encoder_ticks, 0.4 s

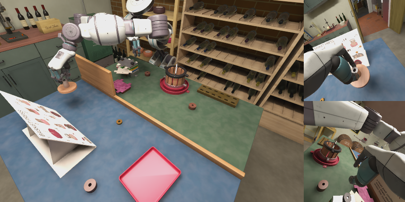R joints 138 19 -81 129 60 -46 54, 462 286 192, 11 41 -91, 23 87 42, 23, tips 21 28 153, 22 88 155, 9 55 92. L joints -22 143 61 75 86 -62 64, 976 271 200, 7 -11 -99, -93 -37 -2, 10, tips 20 -35 153, 24 -78 155, 9 -54 83. Torso joints 271. Base. Camera 1106 1089 660, -52 -52 -67, -71 70 1
3615,2267,1122,3514,2731,1523,2663,23,21,28,153,22,88,155,9,55,92,1797,3672,2745,2905,3029,1345,2774,10,20,-35,153,24,-78,155,9,-54,83,271,0,0,2048

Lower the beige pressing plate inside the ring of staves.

3615,2266,1122,3514,2731,1523,2664,23,22,28,153,22,87,155,9,55,92,1891,3593,2754,2989,3064,1280,2722,0,24,-49,149,25,-65,151,9,-56,79,271,0,0,2048
